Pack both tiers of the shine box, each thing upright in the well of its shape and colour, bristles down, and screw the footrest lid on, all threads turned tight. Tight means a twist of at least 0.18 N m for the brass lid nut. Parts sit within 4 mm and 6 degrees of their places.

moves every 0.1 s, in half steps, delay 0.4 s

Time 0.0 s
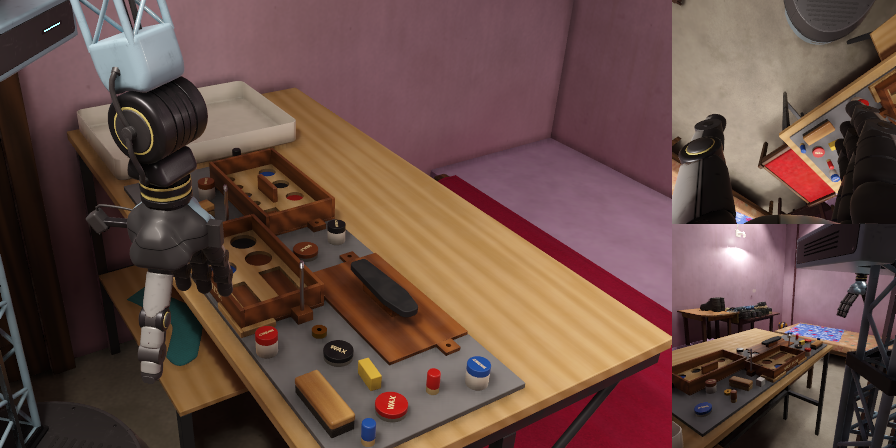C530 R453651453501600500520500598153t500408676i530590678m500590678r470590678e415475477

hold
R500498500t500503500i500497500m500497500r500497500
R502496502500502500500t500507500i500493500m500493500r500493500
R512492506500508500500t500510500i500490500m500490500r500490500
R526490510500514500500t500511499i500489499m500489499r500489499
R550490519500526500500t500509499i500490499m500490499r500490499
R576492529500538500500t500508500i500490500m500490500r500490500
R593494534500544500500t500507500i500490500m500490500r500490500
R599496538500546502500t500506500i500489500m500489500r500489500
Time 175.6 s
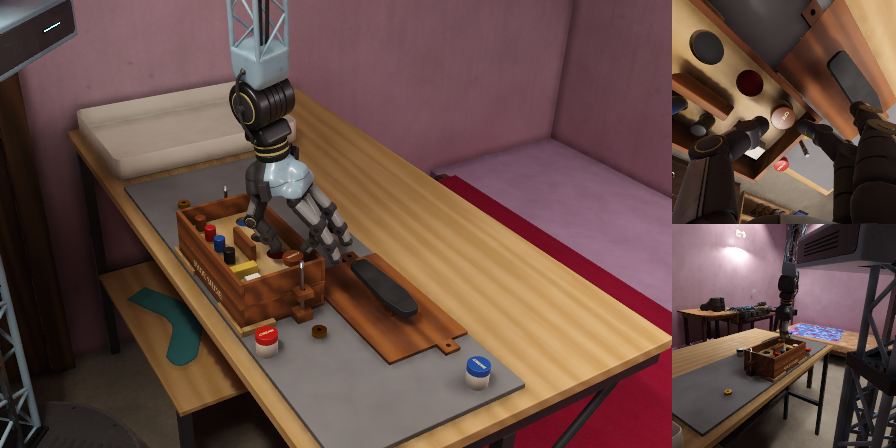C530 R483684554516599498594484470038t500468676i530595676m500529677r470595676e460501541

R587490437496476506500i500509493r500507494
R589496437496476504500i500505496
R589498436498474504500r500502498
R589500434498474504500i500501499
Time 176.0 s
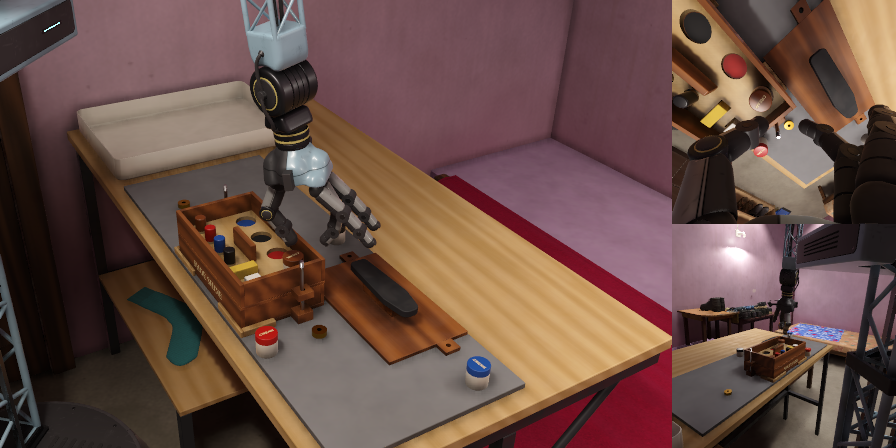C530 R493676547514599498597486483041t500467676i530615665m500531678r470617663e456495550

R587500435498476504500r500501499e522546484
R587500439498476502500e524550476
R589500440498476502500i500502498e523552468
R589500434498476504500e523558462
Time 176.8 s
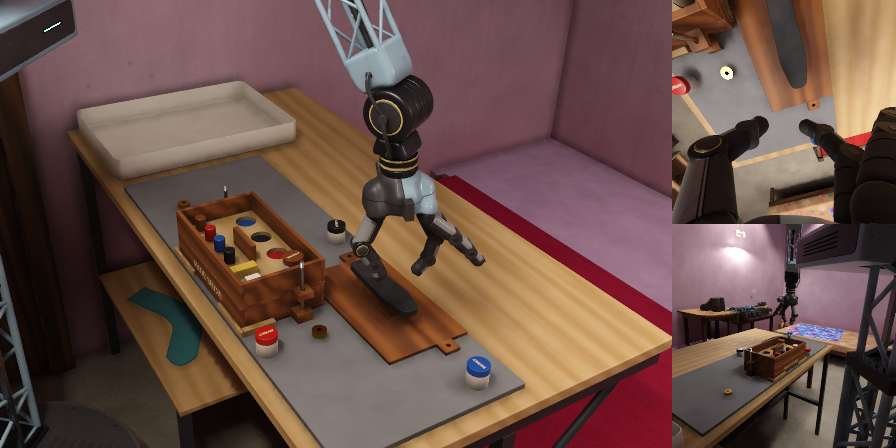C530 R532675519506600499598494521041t500467676i530622660m500531678r470624657e465512547

R561546455500480502500
R545556469500480500500
R528558482500484500500
R514548492500488498500
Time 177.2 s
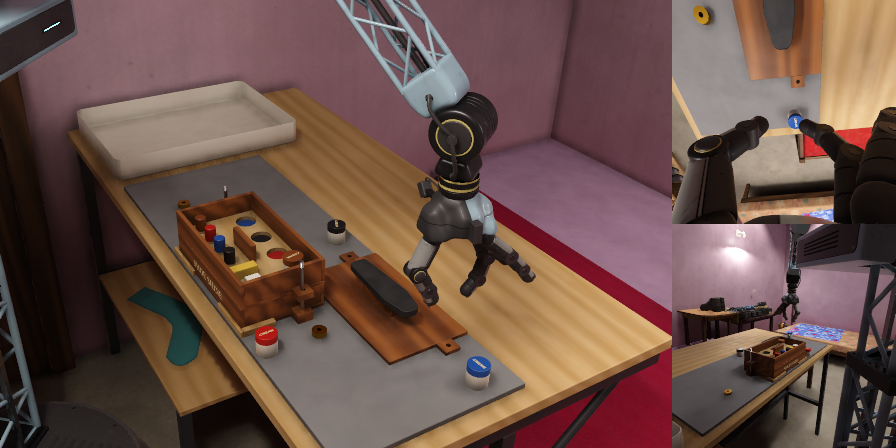C530 R551677506502600499592498540041t500467676i530622659m500531678r470625657e470530537

R504532498502494498500
R500514500
hold
hold
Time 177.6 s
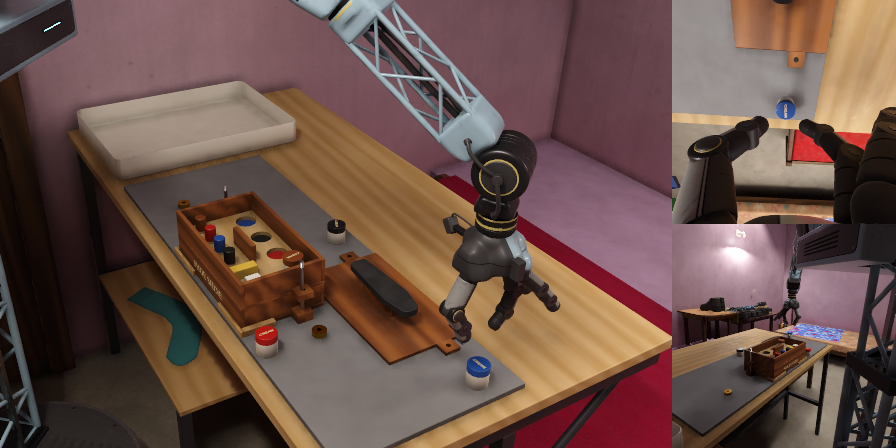C530 R561688498499600500585501553041t500467676i530622659m500531678r470625657e472552529

hold
hold
R504518500t500497500m500504500
R506536500
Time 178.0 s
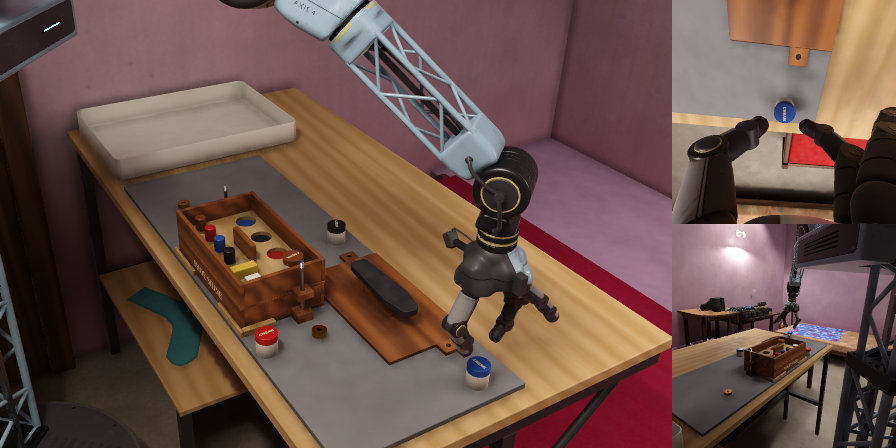C530 R562692498500600500583500556041t500467676i530622659m500531678r470625657e472557527

R504546498t500497500
R504542498
R500534500
R498526500
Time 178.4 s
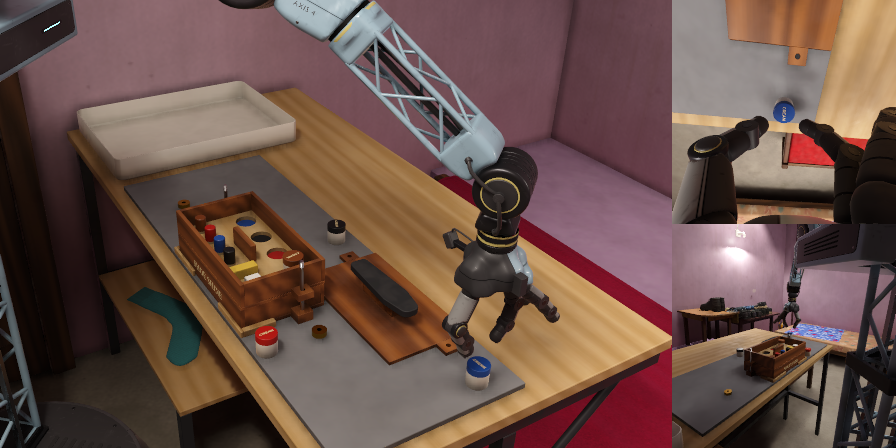C530 R562693498500600500583500555042t500466676i530622659m500531678r470625657e472558527

hold
hold
R502498500
R500500500500498500500
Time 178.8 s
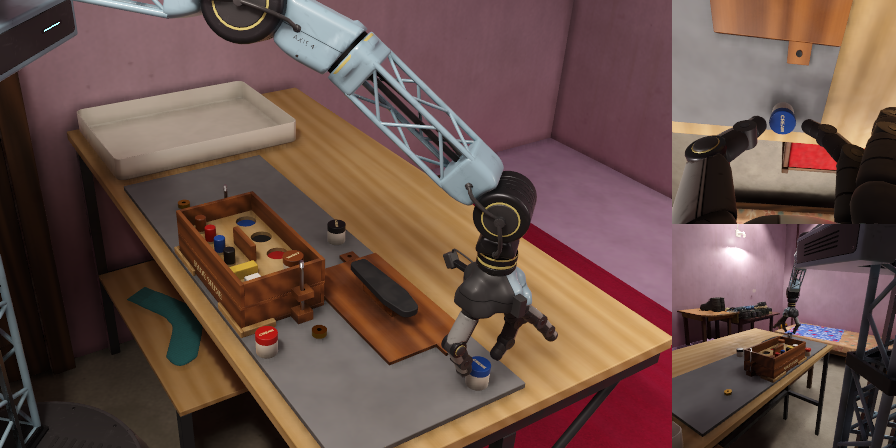C530 R563702498500600500583500555048t500464676i530622659m500535678r470625657e471569525

hold
hold
Rt500501500m500499500
R500500500t500505500m500496500
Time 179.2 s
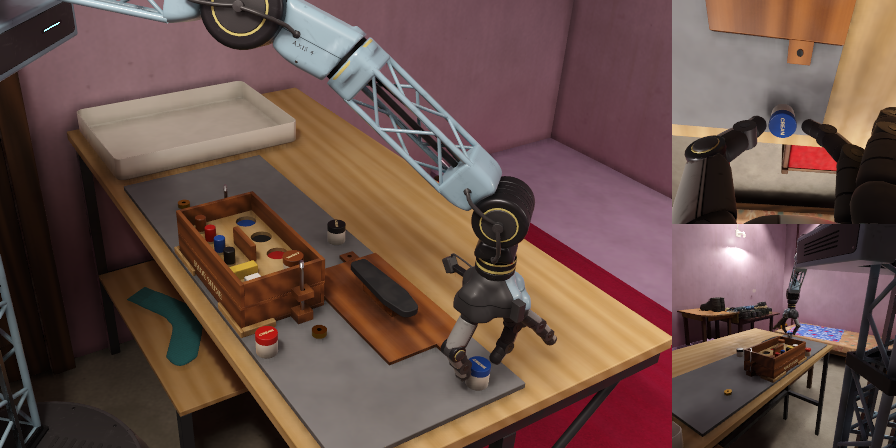C530 R563704498500600500583500555048t500464676i530622659m500535678r470625657e471570525

Rt500508500m500492500
Rt500510500m500489500
Rt500502500i500502498m500497500r500499501
Rt500503499i500499500m500495498r500496504
Rt500507497i500496503m500488495r500493506
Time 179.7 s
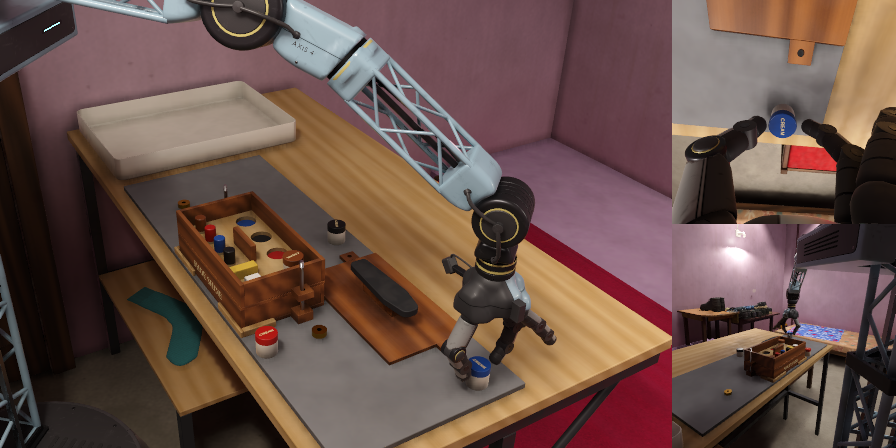C530 R563704498500600500583500556046t500464676i530622659m500534678r470625657e471570525

Rt500509497i500493505m500486495r500493506
R500496500t500512497i500494505m500484496r500492506
R500474500i500496503r500492506
R498448502500496500500i500498501r500492506
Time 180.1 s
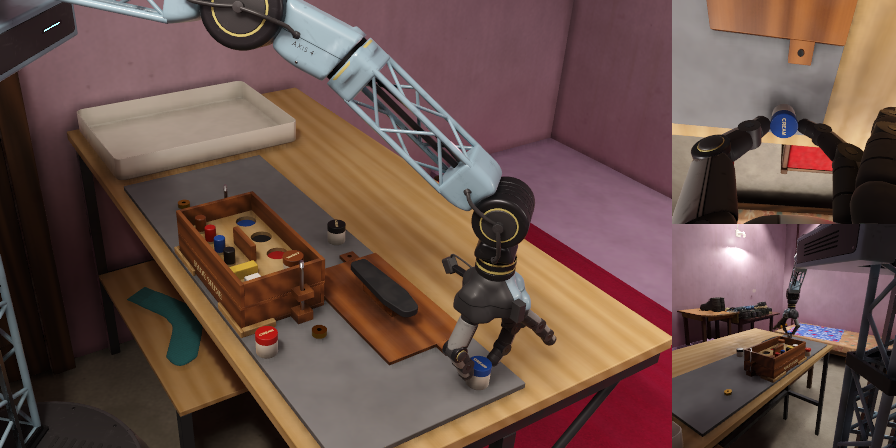C530 R563704498500600500583500556036t500469676i530621660m500528678r470624658e471570525

R492420506500490500500i500498501m500484495r500492505e506408518
R484406514502488500500t500510497i500498501r500492505e500386522
R470404529504486500500i500495503r500492505e499380530
R455416541504486500500i500495503r500492505
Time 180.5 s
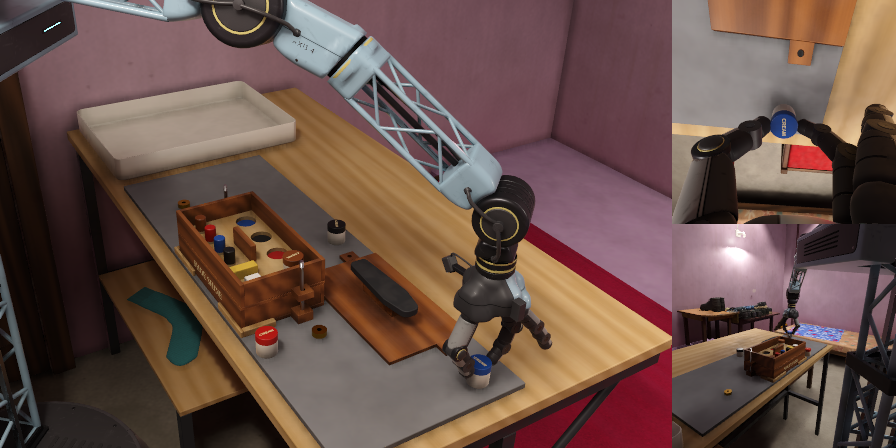C530 R563702498500600500583500556033t500471675i530611669m500527677r470615665e471568525

R443436553502486500500
R433456563502484502500i500496502
R425476569502484502500
R423488571504486500500
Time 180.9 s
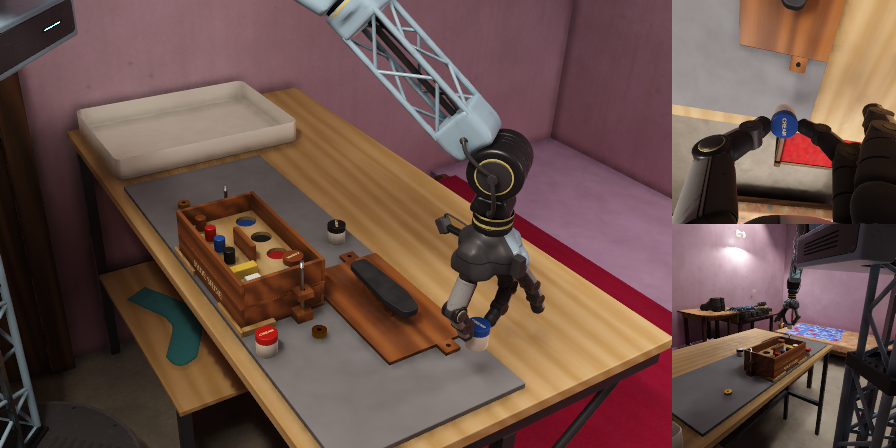C530 R561686500501600501578498562033t500471675i530608670m500527678r470606671e472544530

R421496575504486502500i500497501
R421498571502484502500
R423500573502484500500i500497501e482452526
R423500573504486500500i500496502e482456524
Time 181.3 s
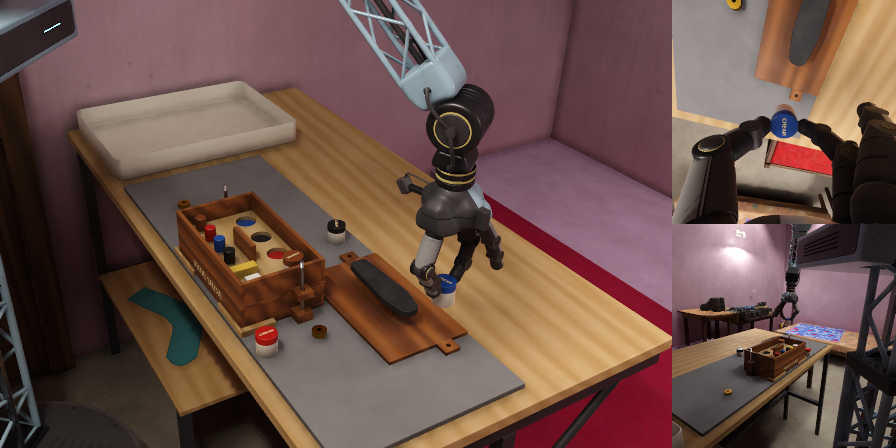C530 R545673514502600503570496572033t500471675i530602673m500527678r470600675e467521537

R423500571504486500500
R423500569504486500500
R423500571502484500500
R423498573502484500500
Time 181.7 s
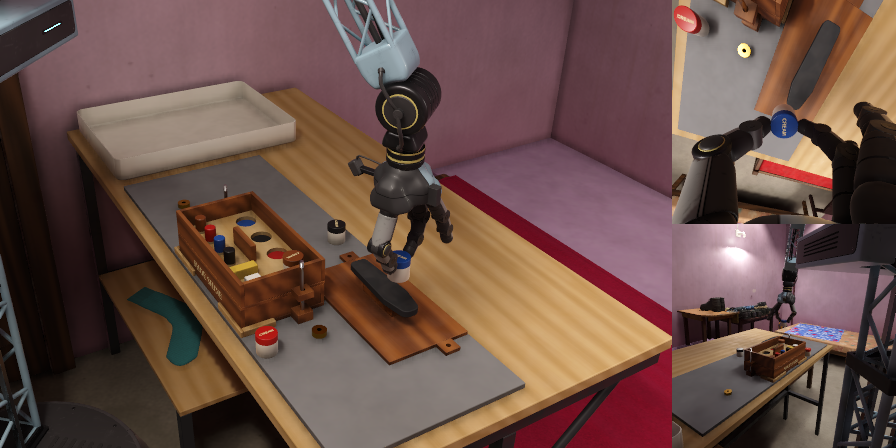C530 R528673530502600505561494579033t500471675i530598675m500527678r470599675e463508542

R421498573504486500500
R423498571504486500500
R423500569502484500500
R423500571502484498500
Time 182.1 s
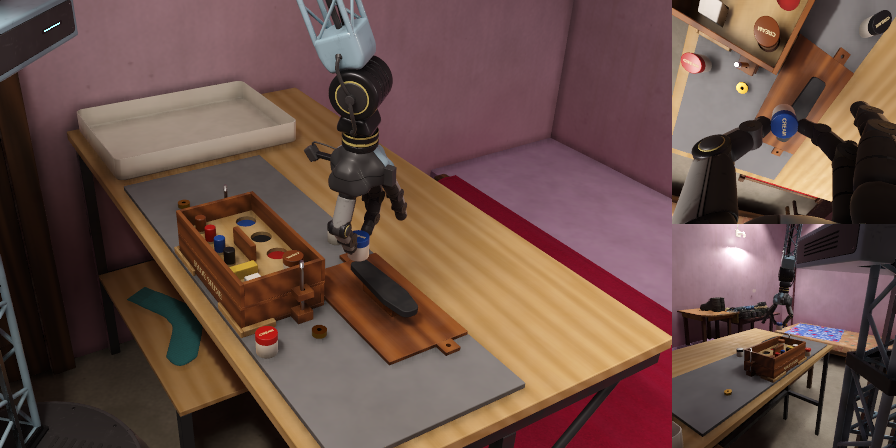C530 R511673546503600508551492585033t500471675i530595676m500527678r470599675e459500546

R423500573504486498500
R423500571504486500500
R423500569504484500500
R423502571502484498500
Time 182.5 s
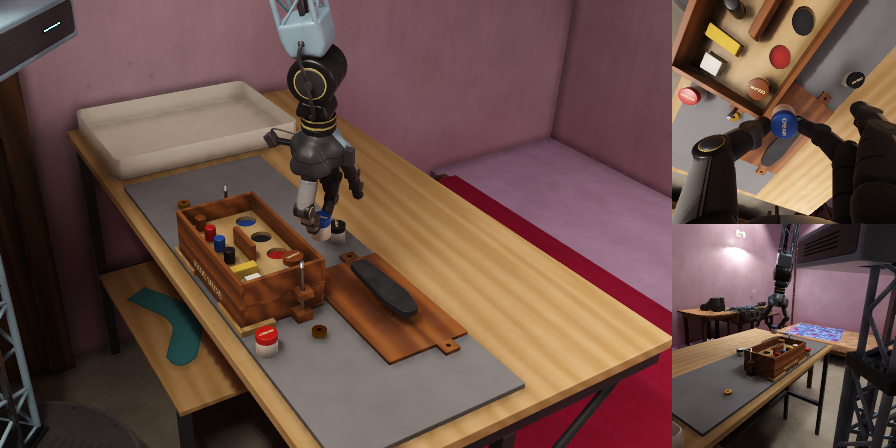C530 R494673562503599510541490591033t500471675i530595676m500527678r470599675e456494550

R423506571502486498500
R425512569504486498500
R435522559504486498500
R449528549502488500500
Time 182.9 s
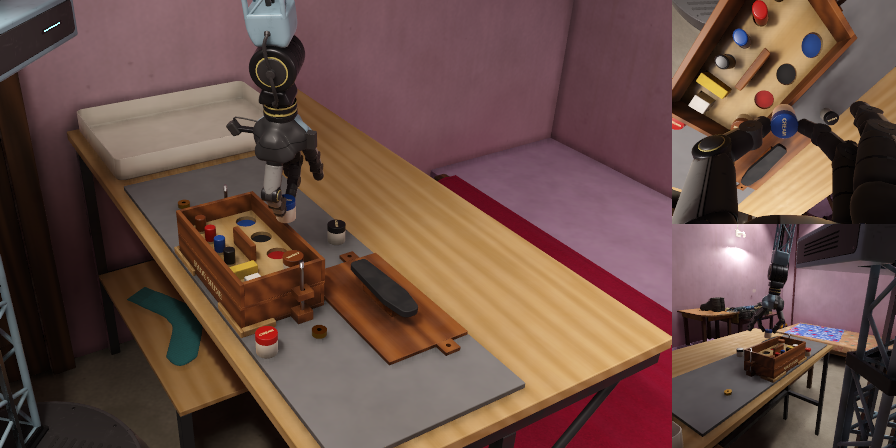C530 R477673578503599512530487595033t500471675i530595676m500527678r470599675e454492555

R467532531502492500500e514532518
R482530514502494500500e518534502
R494526502e518530494
R500524500e516526492
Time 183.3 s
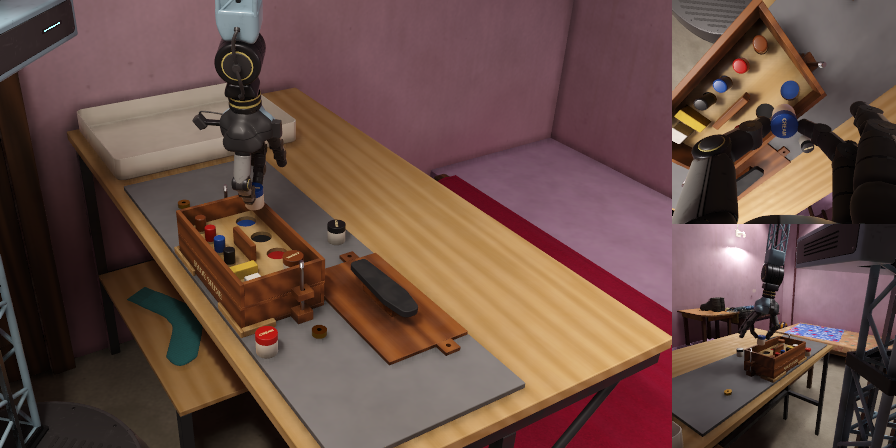C530 R462676593504599514519485597033t500471675i530595676m500527678r470599675e454494563

R500514500e508516496
R500504500500500498500e502504500
hold
hold
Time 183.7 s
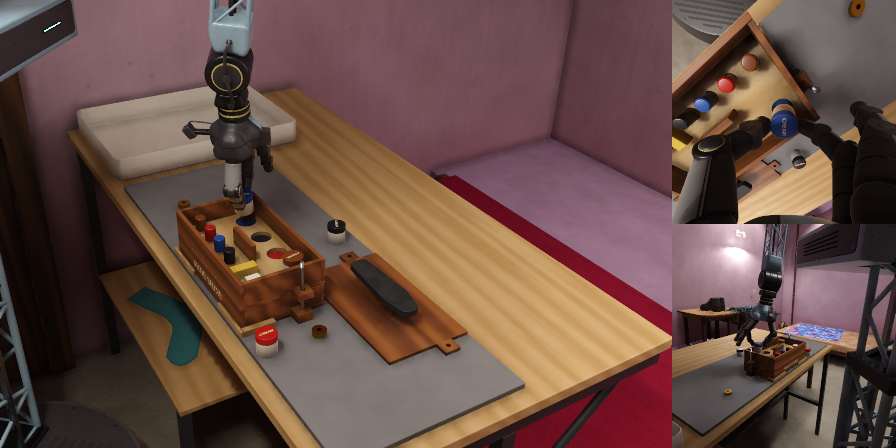C530 R457682597503599515515485598033t500471675i530595676m500527678r470599675e457500566

hold
hold
hold
R502504498502500500500
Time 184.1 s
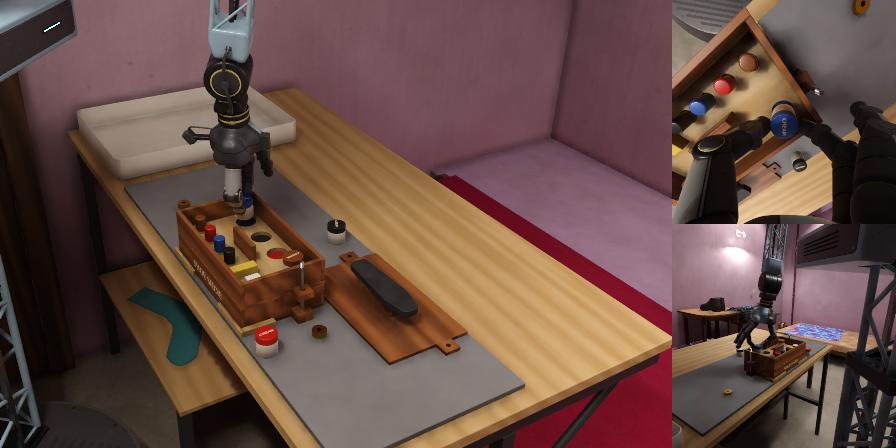C530 R457684597504599515515484598033t500471675i530595676m500527678r470599675e458502566

R504512498
R502516498502500502500
R500514500
R498514500
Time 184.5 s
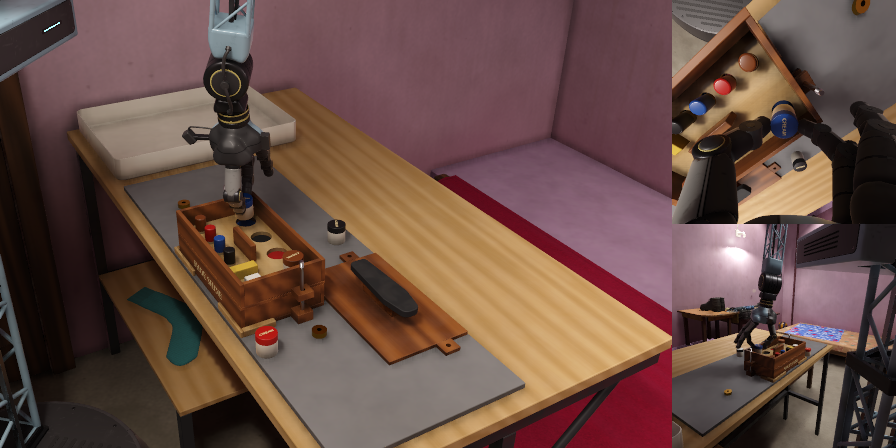C530 R457684597504599515515484598033t500471675i530595676m500527678r470599675e458502566

R500512500
R500508500
hold
hold
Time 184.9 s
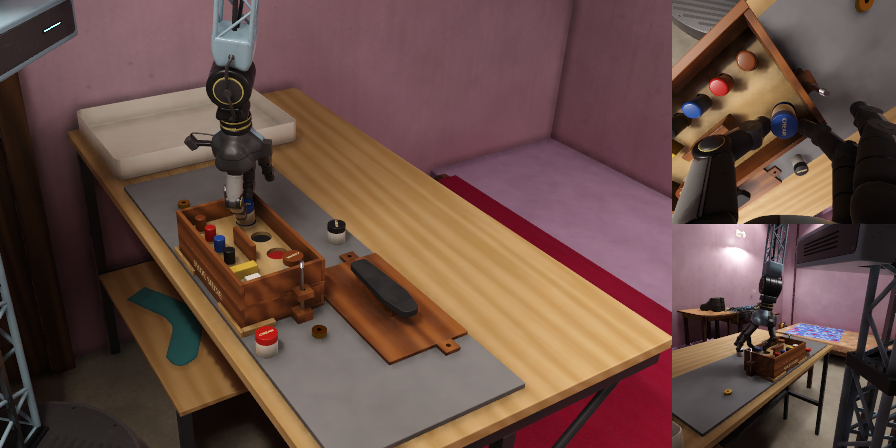C530 R457688597503599516515483597033t500471675i530595676m500527678r470599675e460506564

hold
hold
Rt500505499m500491498
Rt500499500m500499500
Rm500501500
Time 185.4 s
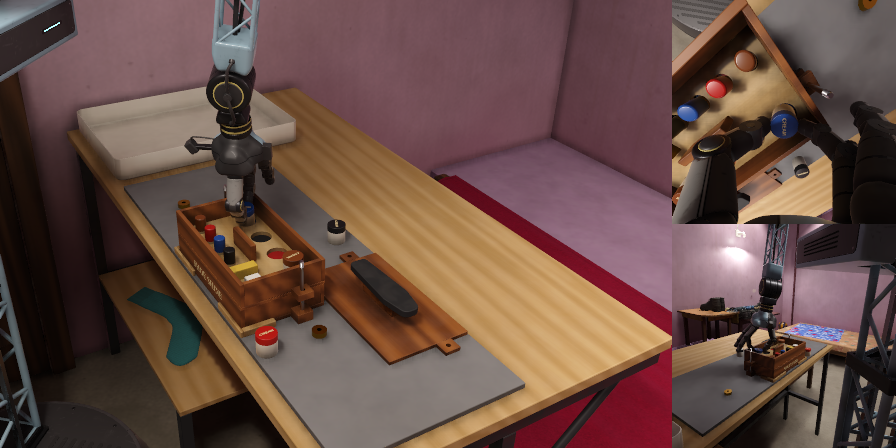C530 R457689597503599516515483597033t500471675i530595676m500527678r470599675e461508564

hold
Rt500499500m500501500
hold
Rt500498500m500502500
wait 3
R500490500
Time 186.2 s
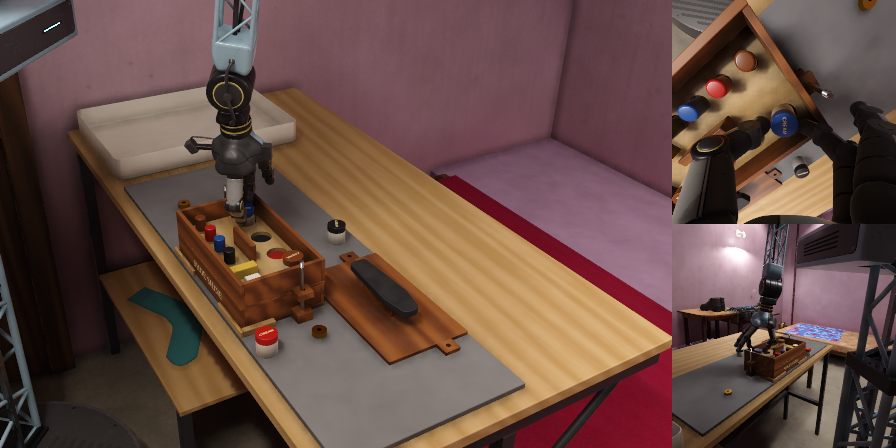C530 R457689597503599516515483597037t500469676i530595676m500529678r470599675e461508564

R500472500500502500500
R502466500500506500500i500505497r500505497
R508472502500510502500t500499500i500517491r500514491
R524478506498520504500i500517490r500519487
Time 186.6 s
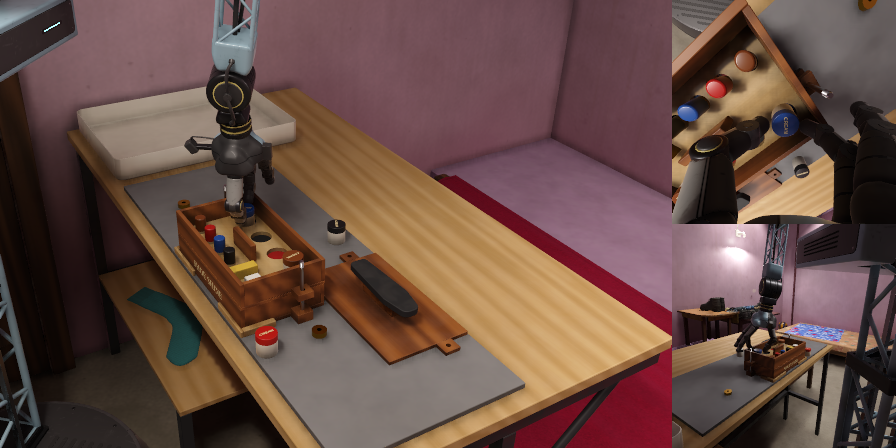C530 R457689597503599516515483597041t500468676i530595676m500531678r470599675e461508564

R548476509496532506500i500516490r500518487
R570478515494544508500t500499500i500511491r500513490
R592484522492556508500i500512491
R600492526492560508500i500509493r500504497
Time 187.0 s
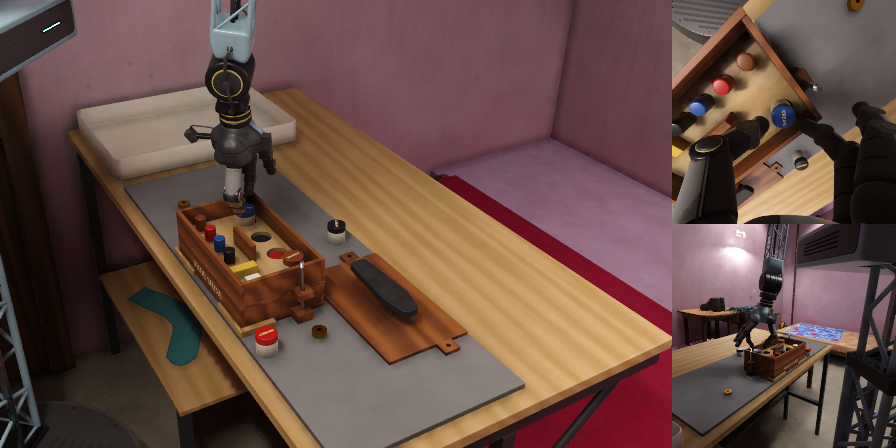C530 R458683597503599516519483597041t500468676i530601674m500531678r470604672e458502564

R602500526490560508500i500506495r500502498
R600508522490560506500
R598520522490560504500
R584534519492556502500i500503497
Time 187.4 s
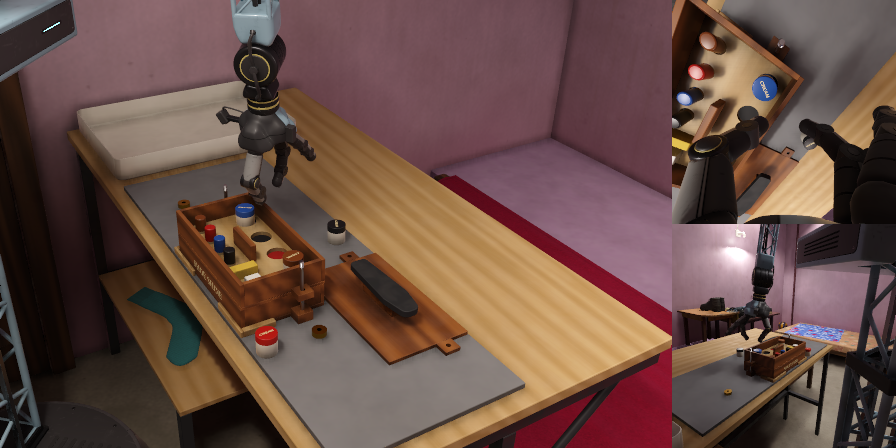C530 R470679600503599513545487588042t500467676i530617663m500531678r470622660e453497576

R562546515492548500500r500503497
R536548507494538500500r500503497
R516542504496528498500
R506530500496518498500r500503497
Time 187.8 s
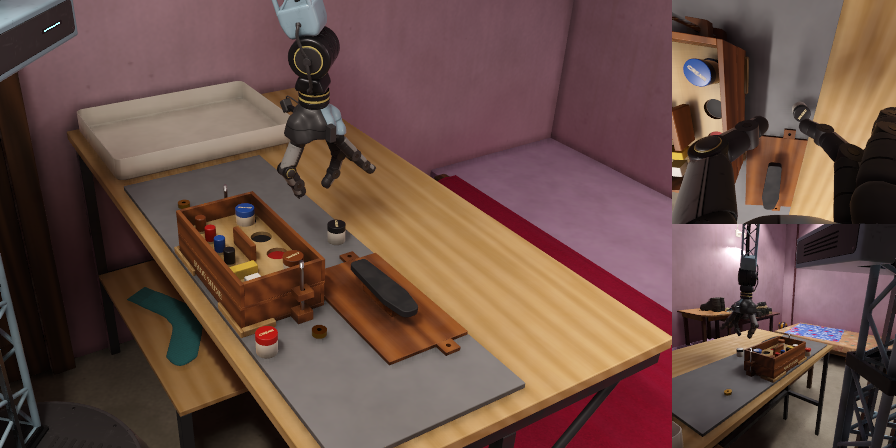C530 R495681605500600505584497554042t500466676i530622660m500531678r470621661e447506600

Rr500503497
R498504498r500506494
Rr500507494
hold
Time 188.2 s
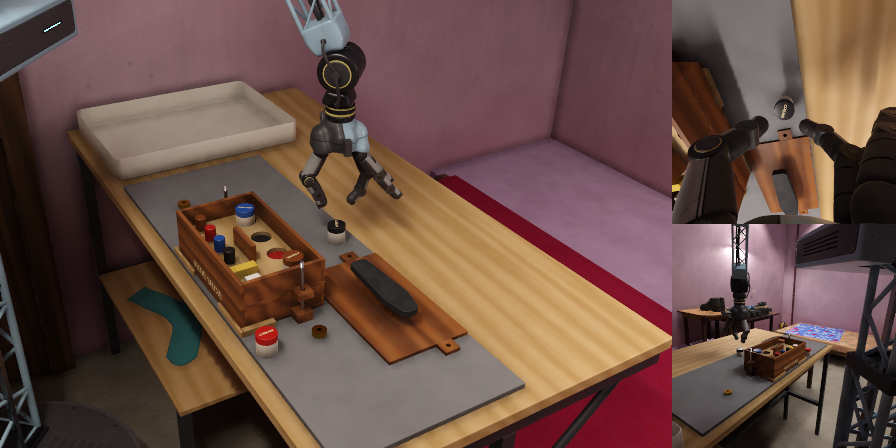C530 R504690608499600501597500526042t500466676i530622659m500531678r470619662e447521611

Rr500503497
Rr500503497
hold
Rr500503497
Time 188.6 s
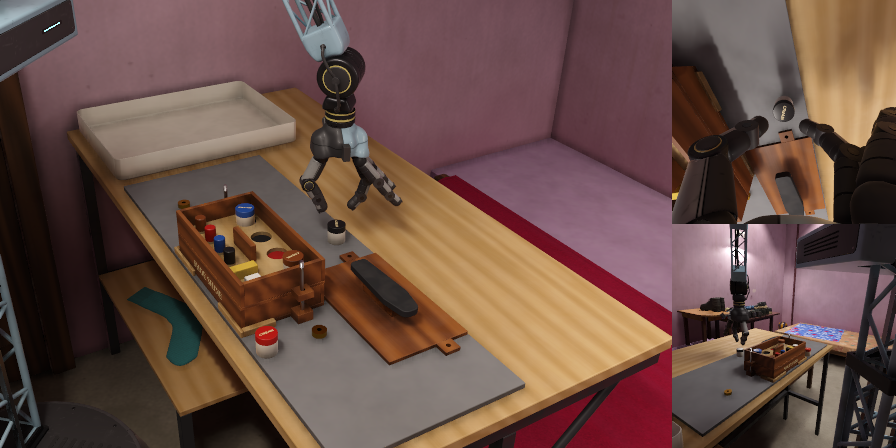C530 R504692608500600500597500523042t500466676i530622659m500531678r470619662e446523613

R500508500t500497500m500503500r500505496
R500526500
R500538500
R500542500e510534500
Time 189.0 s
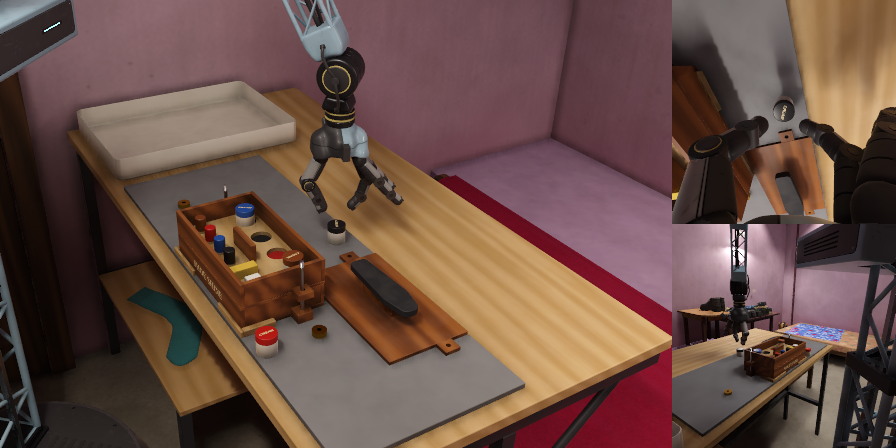C530 R504692608500600500597500523042t500466676i530622659m500531678r470621660e446523613

R500538500e508534502
R500530500e508526498
R500520498e506514496
Re504504496
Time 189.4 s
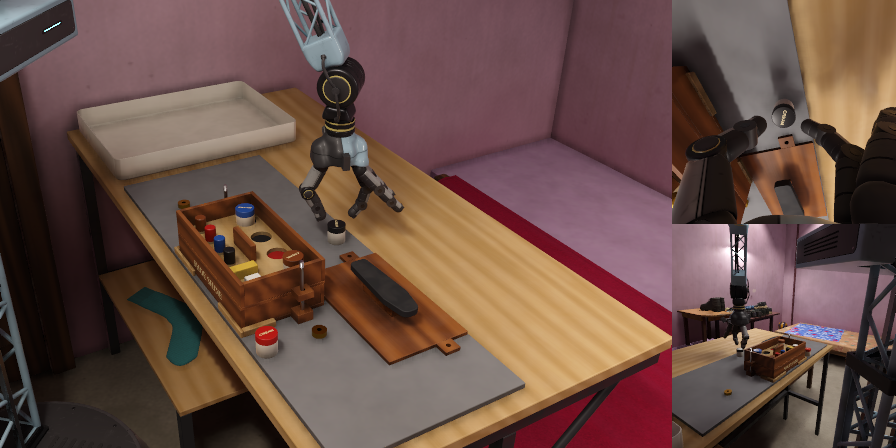C530 R504698608500600500597500523047t500464676i530622659m500534678r470623659e448527613

hold
hold
hold
Rt500503500i500502498m500497500r500501499
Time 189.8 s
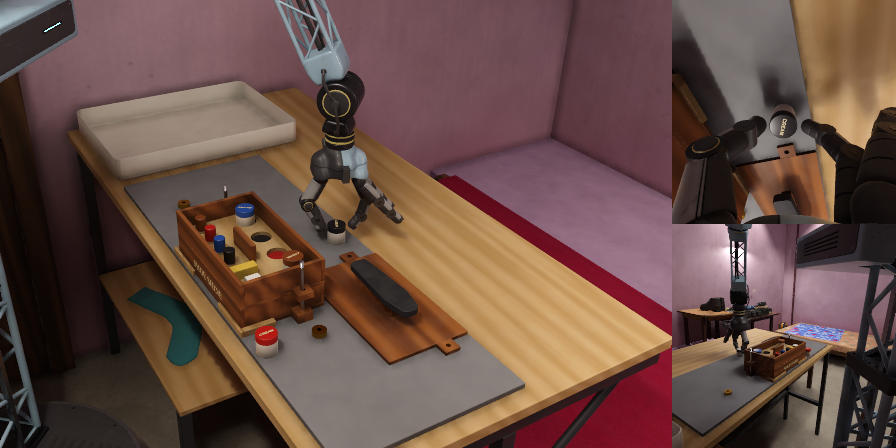C530 R504704608500600499597500523047t500464676i530622659m500534678r470623658e449533613

Rt500507500m500493500
Rt500510500m500490500
Rt500502499m500497499
Rt500505499i500501499m500492498r500500499
Rt500508497i500498502m500487495r500496503
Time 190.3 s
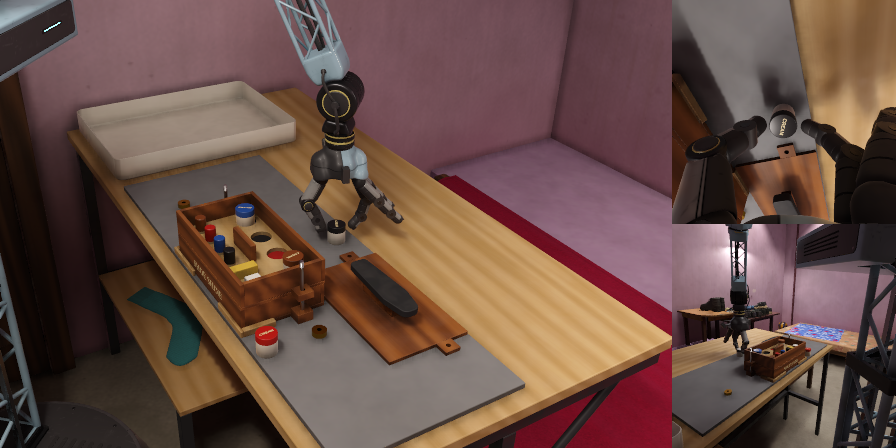C530 R504704608500600500597500523047t500464676i530622659m500534678r470623658e449533612

Rt500511497i500494505m500483495r500493506
Ri500492506r500493505
R500488500500502500500t500511497i500492506m500484495r500495504
R500462500500508500500i500493505r500495503
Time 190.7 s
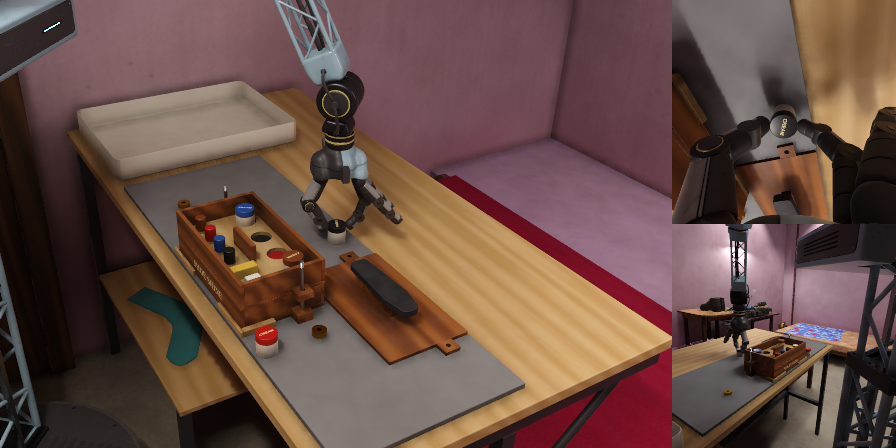C530 R504704608500600500597500523035t500469676i530620661m500527678r470621661e449533612

R496432498500518498500i500494504r500494504e476446512
R488410492500530498500t500511497i500495503e462424519
R474402486500540498500i500496503r500494503
R458406475498544498500i500496502r500496502
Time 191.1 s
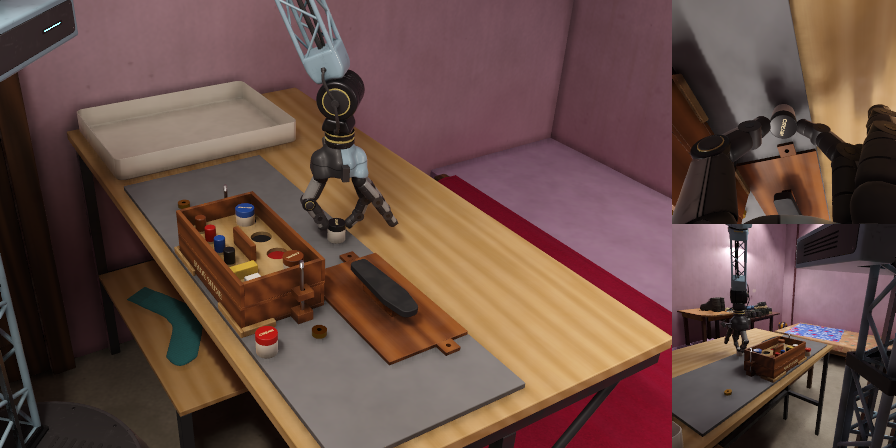C530 R504702608500600500598500522033t500470675i530612667m500526677r470612668e449532613

R439424463498544498500
R423448453500544498500i500499500r500495502
R413474445500544498500i500497501e482442478
R409492442500544498500i500495502r500495502
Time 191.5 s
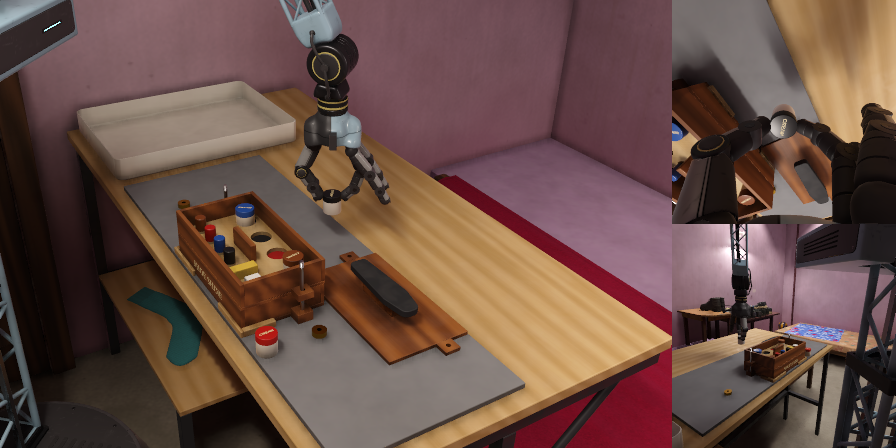C530 R500683606502600500600498497032t500471675i530607671m500526677r470604672e442516615

R415502449500540498500i500494503r500495502
R437508461500530500500i500494503e519480452
R454510471500522500500e517492462
R460512477500520500500e525494450
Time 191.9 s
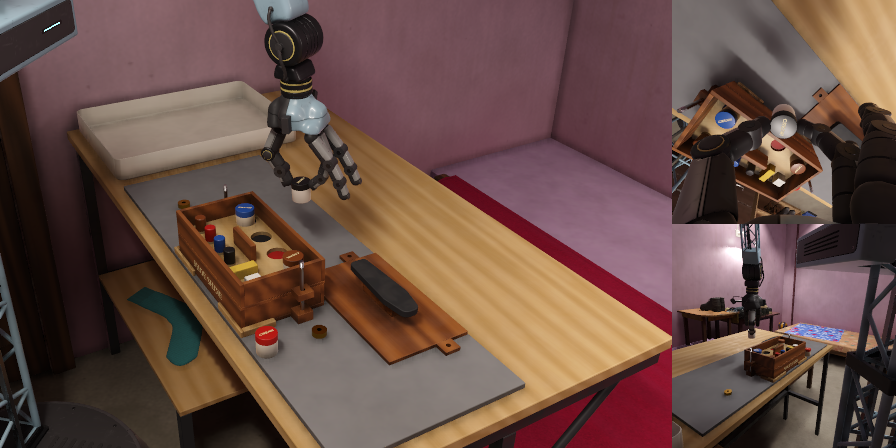C530 R486673597504600499595496468032t500471675i530604672m500526677r470600674e436499611

R466512481500516502500e516502476
R480514484500510502500e495516530
R490520496500506500500e483530564
R496530502e487540560
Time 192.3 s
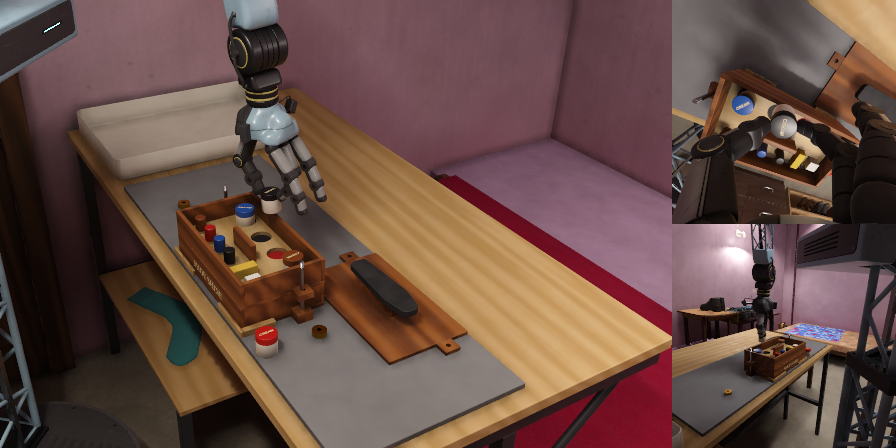C530 R470675587506600498583494444032t500471675i530596676m500526677r470595676e440493599

R502534498e497540542
R502532496e502538530
R500520500e500524522
Re498510510
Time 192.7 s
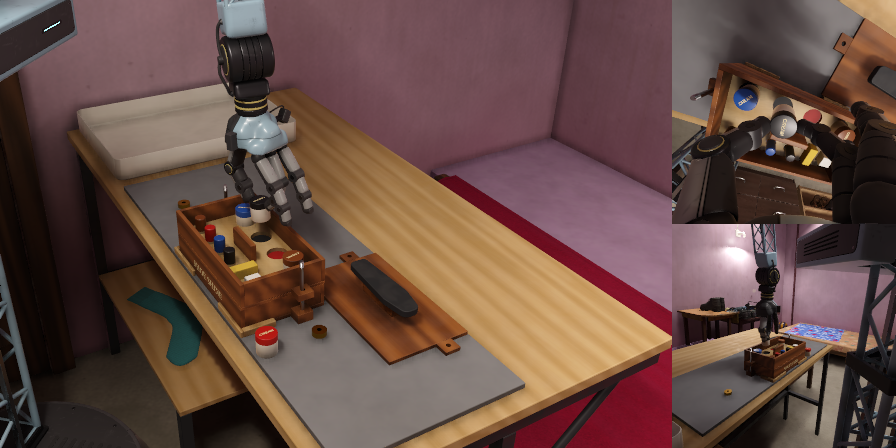C530 R466679585505600497578494438032t500471675i530596676m500526677r470595676e441496602

R500500500e498502504
R500500498500500498500e500500502
R500500500
hold
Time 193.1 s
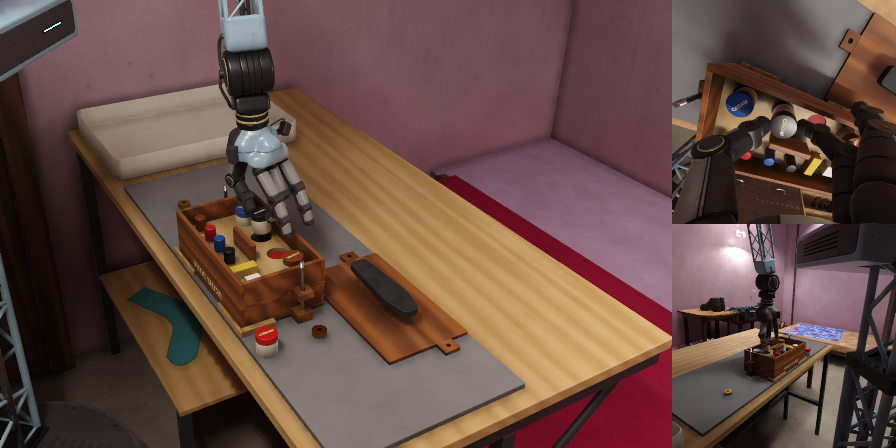C530 R466685585505600497578495438032t500471675i530596676m500526677r470595676e441504608

hold
R498504498502500500500
R498512498
R498516500
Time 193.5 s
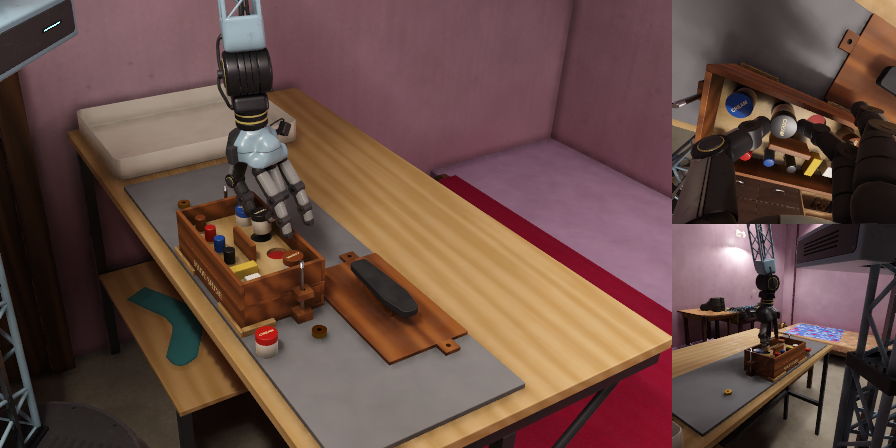C530 R466685585506600497578494438032t500471675i530596676m500526677r470595676e441504609

R500514500
R500514498
R500514498
hold
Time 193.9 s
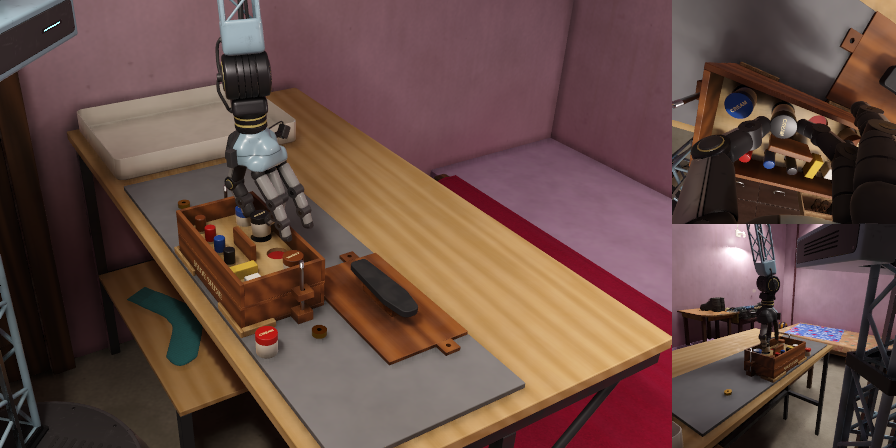C530 R466686584506600498578494438032t500471675i530596676m500526677r470595676e441506610

hold
hold
hold
hold
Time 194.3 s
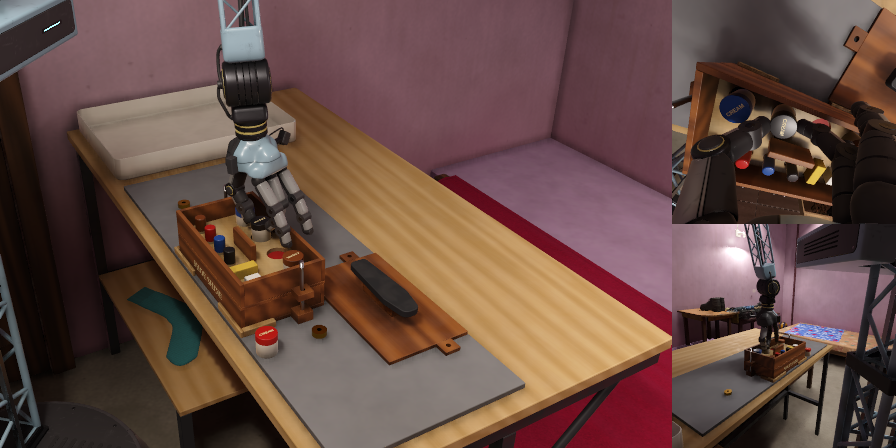C530 R466690584506600498578494438032t500471675i530596676m500526677r470595676e441510612

R500500500t500506499m500492498
Rt500500499m500499500
Rt500499500m500501500
hold
Rt500499500m500501500
Rt500499500
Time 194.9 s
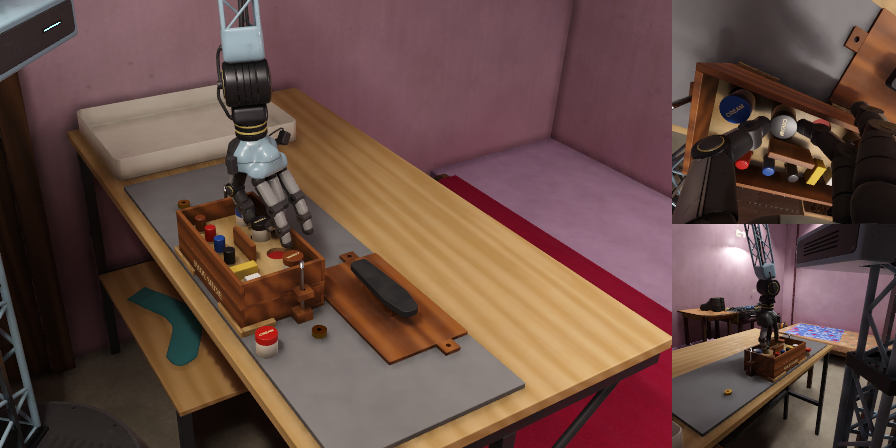C530 R466690584506600498578494438033t500470675i530596676m500526677r470595676e441510613

Rt500498500m500501500
hold
R500490500t500499500
R500474500i500511494m500502500r500511494
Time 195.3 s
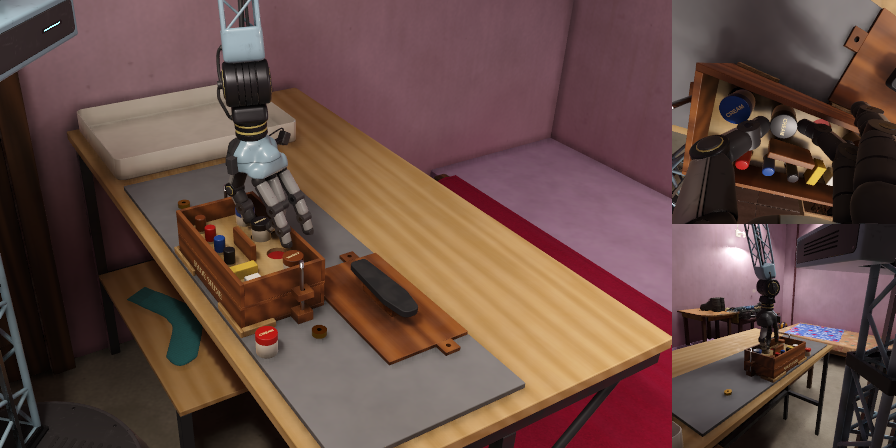C530 R466690584506600498578494438036t500469675i530596676m500528678r470595676e441510613

R500466496i500517490r500520489
R500474492500498502500t500499500i500517490m500502500r500520488
R502480478i500516489r500518488
R505478456500496502500i500513490r500512491
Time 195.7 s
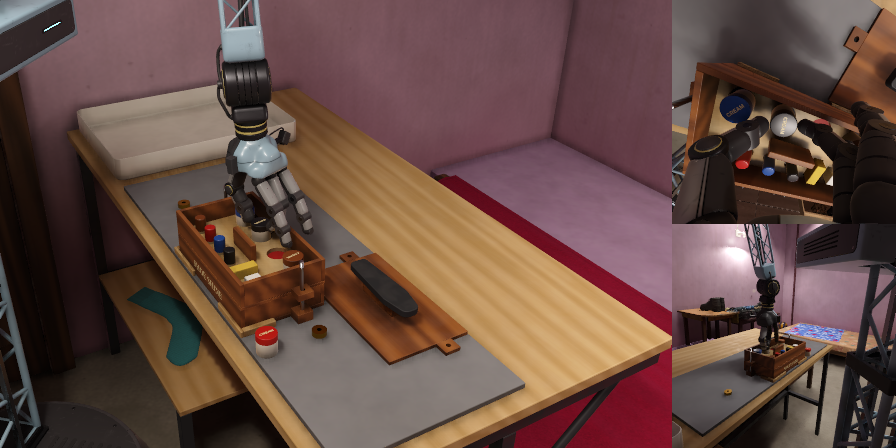C530 R466689584506600498578494438039t500467675i530596676m500529678r470595676e441509612

R507478432500494502500i500510492r500508493
R510482412500494502500r500504496
R512490398502492502500i500503497
R512496396502492502500r500502499
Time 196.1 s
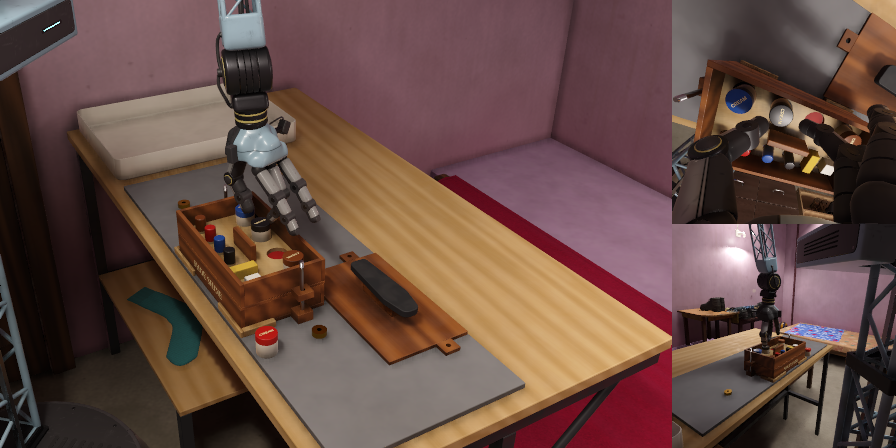C530 R466683583505600498579495438041t500467675i530612667m500531678r470613666e441502607

R512498396500492502500i500501499
R512498396500492502500
R512502396500492502500
R512506396500494502500
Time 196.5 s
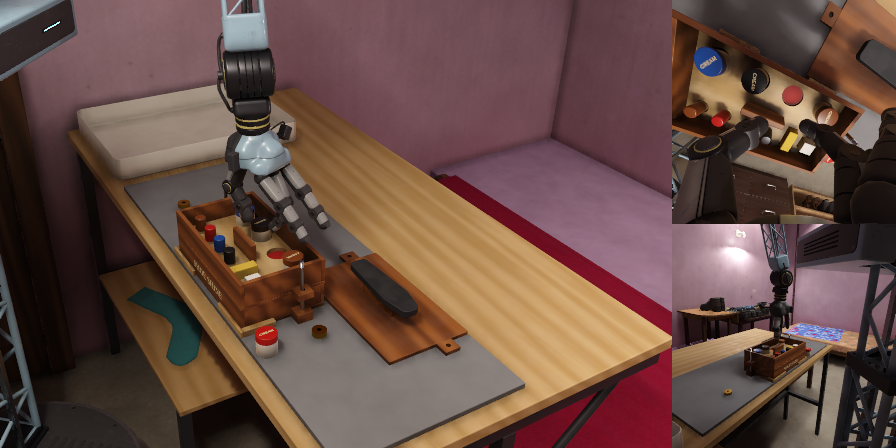C530 R468679567504600499581496442042t500467675i530623658m500531678r470623658e446500597

R512512398500494502500e533530443
R512520402500492502500
R511532418500492502500
R509542438500494502500
